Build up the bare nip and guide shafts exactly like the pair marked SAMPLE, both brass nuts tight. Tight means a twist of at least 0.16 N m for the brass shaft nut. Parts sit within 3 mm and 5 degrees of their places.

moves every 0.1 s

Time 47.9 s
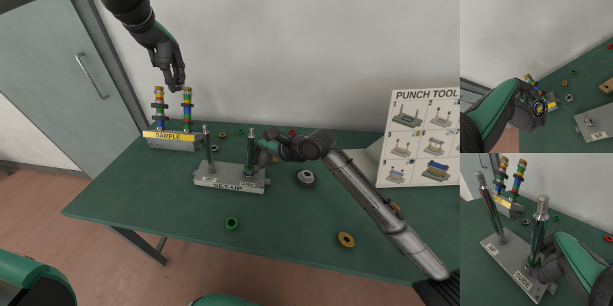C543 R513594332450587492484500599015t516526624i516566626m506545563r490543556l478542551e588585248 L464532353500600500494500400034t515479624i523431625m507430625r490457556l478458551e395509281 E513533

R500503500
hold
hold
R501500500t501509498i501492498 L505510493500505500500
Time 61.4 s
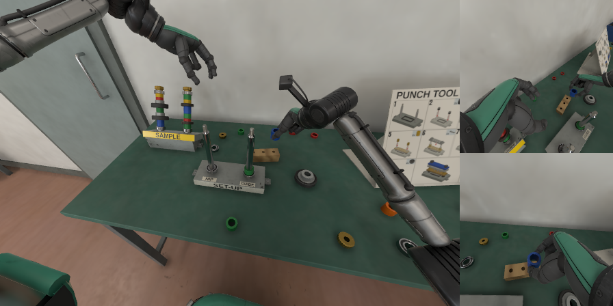C543 R535574353457587525549500587014t515526624i515567625m507545562r490541557l478541551e587577258 L481532365542587473445500416052t515487624i524420625m506420625r490460566l479461560e402516290 E513533

R460465487500510500500
R459466487499510500500e475482525
R458468485499510500500e481472527
R456470483500512500500e484463527
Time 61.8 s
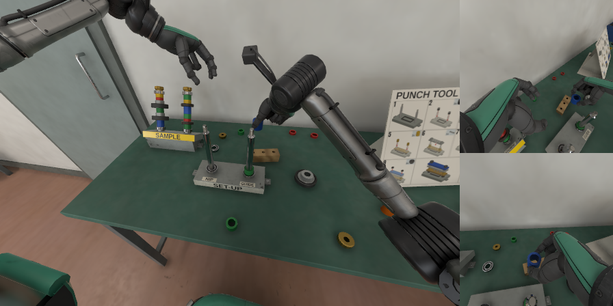C543 R518560347461587531562500579014t515526624i515567625m507545562r490542556l478541551e577569268 L481532365542587473446500416052t515487624i524420625m506420625r490460566l479461560e402516290 E513533

R455475481500513500500e482458526
R454478479499515500500e475455524
R453482477499516500500e468455521
R452485475499516501500e466447518
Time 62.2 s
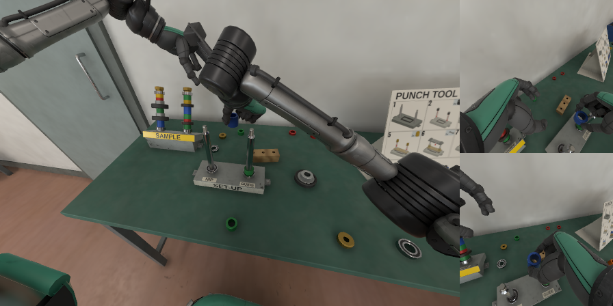C543 R498552339469587539578500563014t515526624i515567625m507545562r490542556l478541551e567551278 L481532365542587473446500416052t515487624i524420625m506420625r490460566l479461560e402516290 E513533

R454488476500515500500e468435513
R464492480500513500500e473439506
R475494485499509500500e477455500
R487496492499505501500e488477498
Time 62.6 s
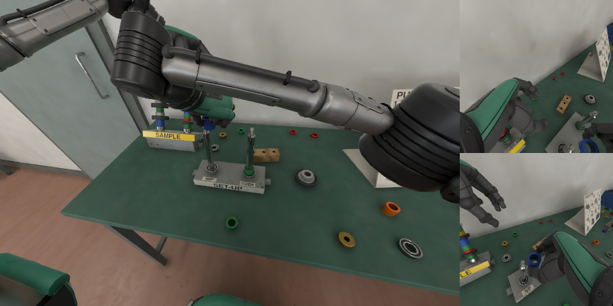C543 R485549332476587544587499549014t515526624i515567625m507545562r490542556l478541551e555528281 L481532365542587473446500416052t515487624i524420625m506420625r490460566l479461560e403516290 E513533

hold
hold
hold
hold
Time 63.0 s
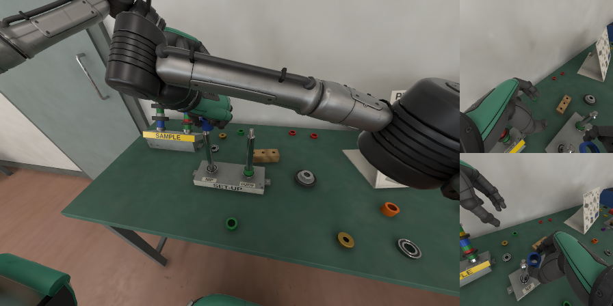C543 R485549332476587544588500548014t515526624i515567625m507545562r490542556l478541551e554526281 L481533365542587473446500416052t515487624i524420625m506420625r490460566l479461560e402516290 E513533

Lt500503501i499495501m499506498
Lt500511501i496487501m499519487
Lt500519500i494480500m499531470
Lt501521498i494481497m500528458
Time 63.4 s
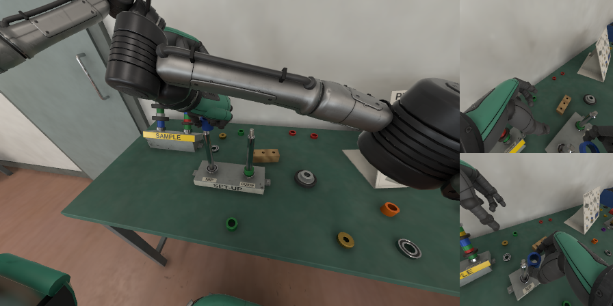C543 R485549332476587544587500548014t515526624i515567625m507545562r490542556l478541551e554527281 L481533365542587473446500416062t515502625i519401626m505447603r490460566l479461560e402516290 E513533

Li495489497m501515465
Lt500507498m501505481
Lm501501493
hold
hold
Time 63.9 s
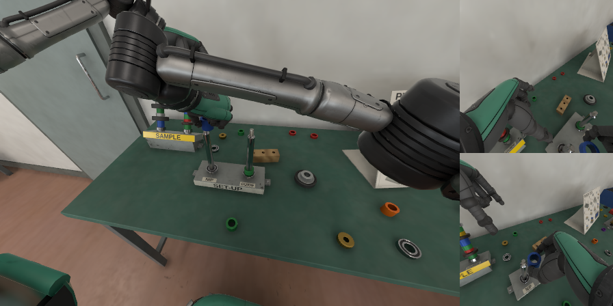C543 R485549332476587544587500548014t515526624i515567625m507545562r490542556l478541551e554527281 L481533365542587473446500416071t515512623i515395624m507457575r490460566l479461560e402516290 E513533

hold
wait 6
R495502509e497494499
R491504517e490490499
R492507516e491491499
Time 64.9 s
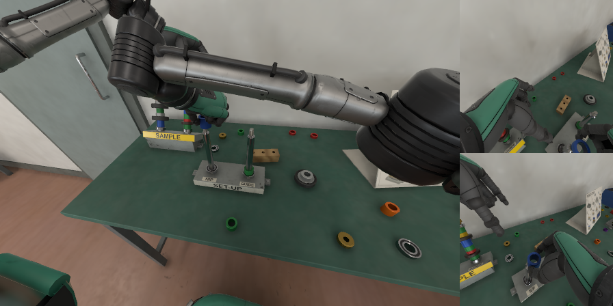C543 R482550336476587543588500548014t515526624i515567625m507545562r490542556l478541551e552524281 L481532365542587473446500416071t515512623i515395624m507457575r490460566l479461560e402516290 E513533

R495510510500499500500e497493499
R498513504e500494499
R500517500e502494499
R500518499e502495499
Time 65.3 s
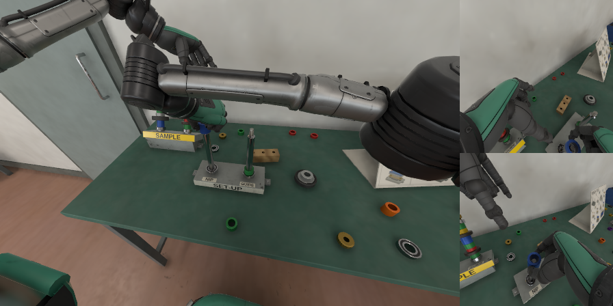C543 R481555338476587543587500549014t515526624i515567625m507545562r490542556l478541551e551522281 L481532365542587473446500416071t515512623i515395624m507457575r490460566l479461560e402516290 E513533

R500520499e502500500
R500529500
R501542500
R500550500e499533504
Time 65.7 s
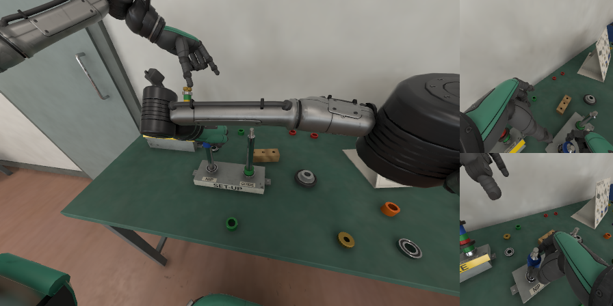C543 R481568338476587543587500549014t515526624i515567625m507545562r490542556l478541551e552525281 L481532365542587473446500416071t515512623i515395624m507457575r490460566l479461560e402516290 E513533

R500553499e501541502
R500551500e500544500
R500545500e499544497
R500534499t501517495r500501499l500501500e499535496
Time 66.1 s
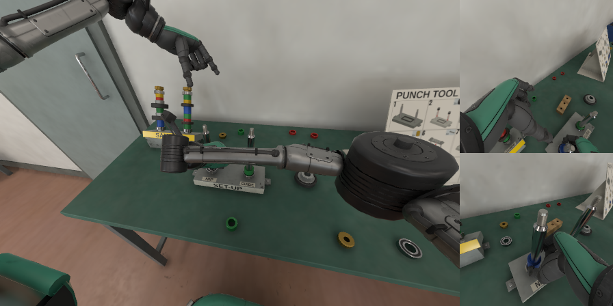C543 R481591338476587543587500549014t515526624i515567625m507545562r490542556l478541551e552543281 L481532365542587473446500416071t515512623i515395624m507457575r490460566l479461560e402516290 E513533

R500520499e499521497
R500508500e500509498
hold
hold
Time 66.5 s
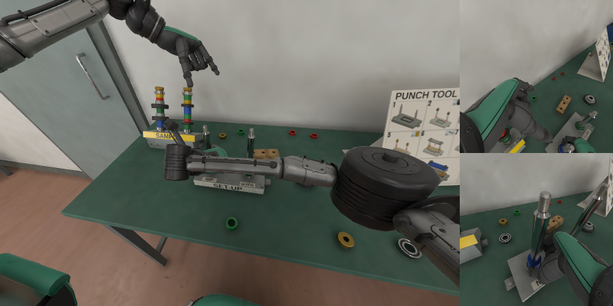C543 R481594338476587544587500549014t515526624i515567625m507545562r490543556l478542551e552549281 L481532365542587473446500416071t515512623i515395624m507457575r490460566l479461560e402516290 E513533

R501502500
hold
hold
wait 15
Rt500511497i502489497
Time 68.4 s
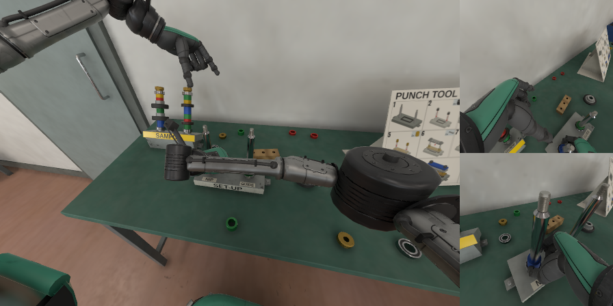C543 R481594338476587544587500549014t515526624i515567625m507545562r490543556l478542551e552549281 L481532365542587473446500416071t515512623i515395624m507457575r490460566l479461560e402516290 E513533

R502501497t500503500i500497500
R507498488t500499500i500501500
R514493477t500499500i500501500
R524487469500499500500t499498500i500502500
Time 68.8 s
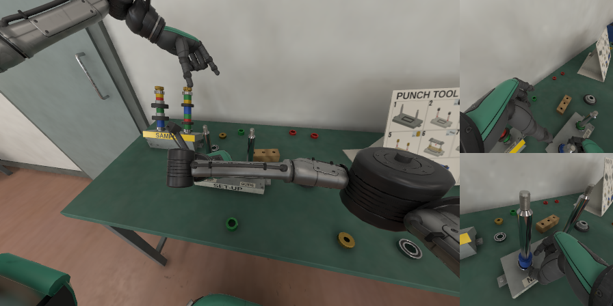C543 R484594333476587543587500549016t516525624i515567625m507545562r490543556l478542551e556549280 L481533365542587473446500416071t515512623i515395624m507457575r490460566l479461560e403516290 E513533

R533484466500497500500t500494500i500507500m500499504r500500503l501498502e540494497
R539482468500496500500t500488500i500512500m500499506r500499504l500499503e546491494
R542481472500495500500t500486500i500514500m500500506r500498507l501498505e549491490
R543479477499494500500m500500506l500499503e550489486
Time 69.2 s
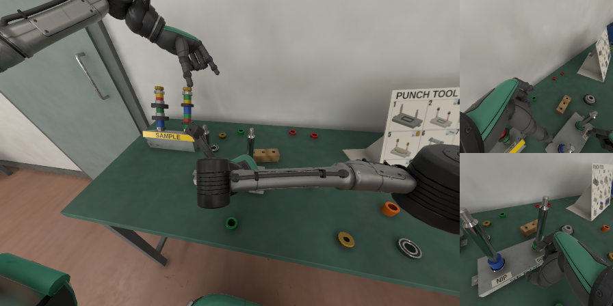C543 R501585319472586542584500555035t515512624i515581626m507544569r490541562l478540555e574546278 L481532365542587473446500416071t515512623i515395624m507457575r490460566l479461560e402516290 E513533

R545477482499493499500m500500506r500501503e553488480
R546474489500489499500r500500502l500500502e557484472
R546471496500485500500r500500502e561481462
R545470503499482500500
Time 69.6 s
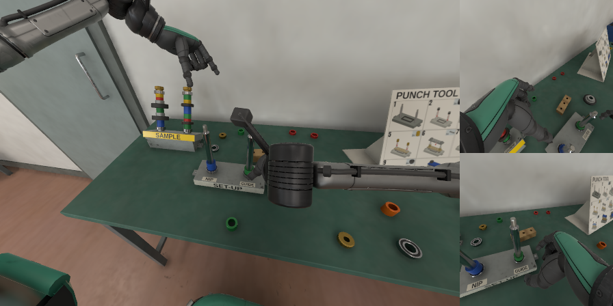C543 R520575315465587536573500569040t515509624i515584625m507544574r490541565l478540557e598540266 L481532365542587473446500416071t515512623i515395624m507457575r490460566l479461560e402516290 E513533

R544469508500482500500r500499501l500500502
R543470512500482500500r500499501
R543472515500483500500l501500501
R543473518500486500500
